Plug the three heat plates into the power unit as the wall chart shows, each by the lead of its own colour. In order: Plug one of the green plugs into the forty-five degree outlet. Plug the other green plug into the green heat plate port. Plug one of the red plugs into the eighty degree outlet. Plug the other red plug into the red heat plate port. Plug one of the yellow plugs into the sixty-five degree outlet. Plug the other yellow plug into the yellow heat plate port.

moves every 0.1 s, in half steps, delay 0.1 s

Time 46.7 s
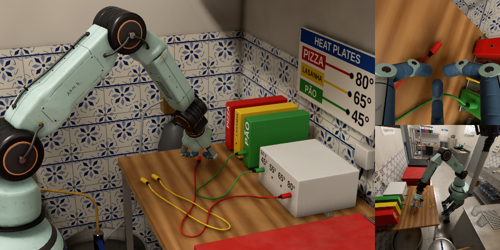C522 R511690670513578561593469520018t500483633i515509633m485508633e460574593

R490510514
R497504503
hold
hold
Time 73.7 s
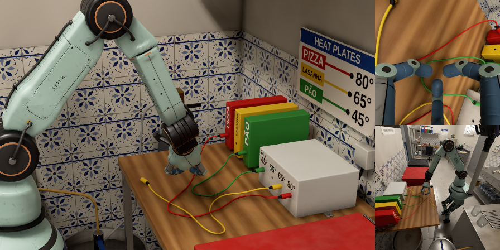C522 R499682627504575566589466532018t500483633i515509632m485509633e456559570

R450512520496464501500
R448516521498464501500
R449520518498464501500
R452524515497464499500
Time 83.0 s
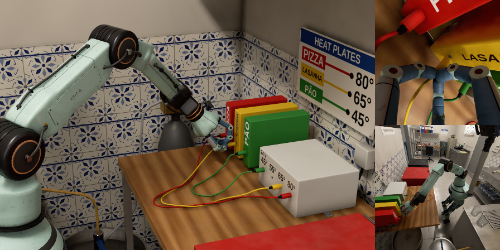C522 R532689682564576515556468424001t500491633i504503630m492507634e454590615

R519498507
R523500507
R525500507
R525500507
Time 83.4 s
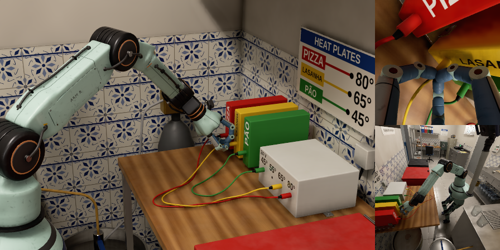C522 R534689683563576515556468424000t500491633i503503629m491507634e454591615

hold
R518502505
R509502501
R504502501
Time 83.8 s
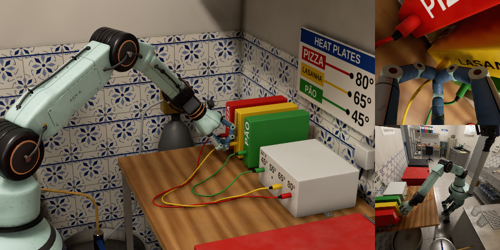C522 R534689683563576515556468424001t500490633i503503629m490507634e455591615

hold
hold
R504502499
R499502496
Rm521487480
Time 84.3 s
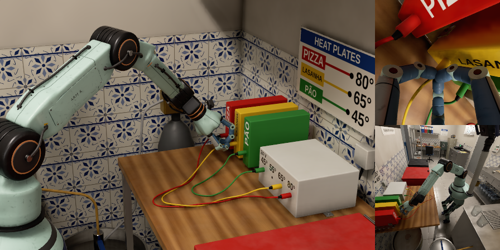C522 R534689683564576515556468424000t500491633i503503630m491507634e454591615

R499502498
hold
Rm521486479
Rm520486480
Rt500511491i492494491m515490485
R502500499t500500497i503501499m504496494
R500500500t500493499i510505502m495501497
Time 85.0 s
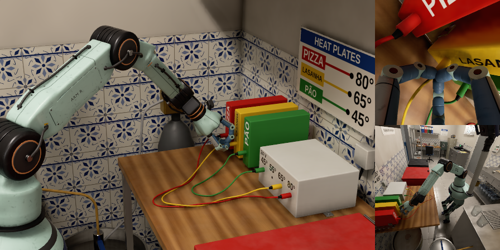C522 R534689683564576515556468424000t500491633i503503630m491507635e454590615

R496496499t500492500i511506503m493502499
R489490497t500492501m493502500
R484484495t500497501m496502501
R479478492m499501500
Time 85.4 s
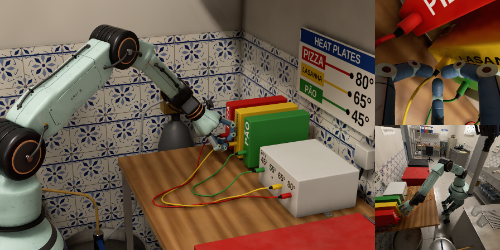C522 R532688682564576515556468424018t500482633i514508632m485508632e453588615

R472470490t500495500i505503500m495503500
R460462487t500490500i509505500m491505500
R451452484
R444448482
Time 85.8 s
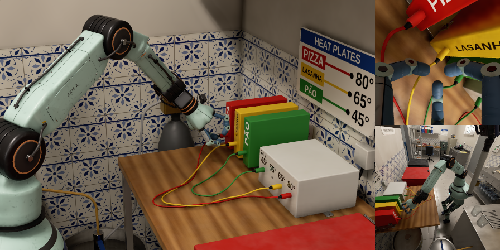C522 R526682680564576515556468424028t500477633i519511632m481511632e450581612

R443448480
R448454483i501501500
R455460485
R467470488
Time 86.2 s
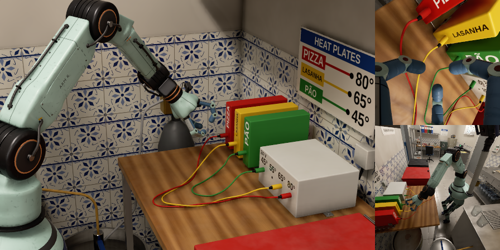C522 R514671676564575515556468424039t500472633i524514632m476514632e442569607

R479480492
R489490497
hold
hold
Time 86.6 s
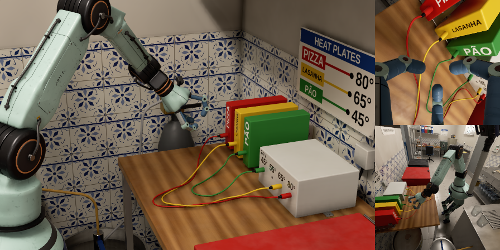C522 R509666674564576515556468424040t500472633i524514632m476514633e438564604

hold
hold
hold
hold
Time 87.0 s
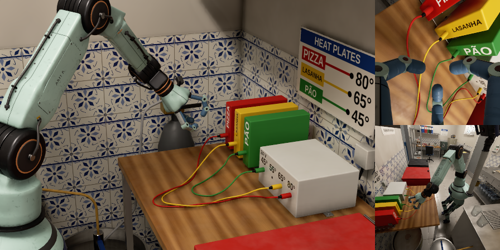C522 R509666674564576515556468424040t500472633i524514632m476514633e438565604

hold
hold
hold
hold
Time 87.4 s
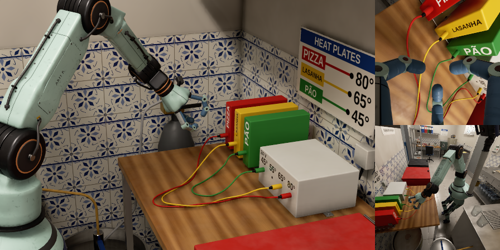C522 R509666674564576515556468424040t500472633i524514632m476514633e439565604

done
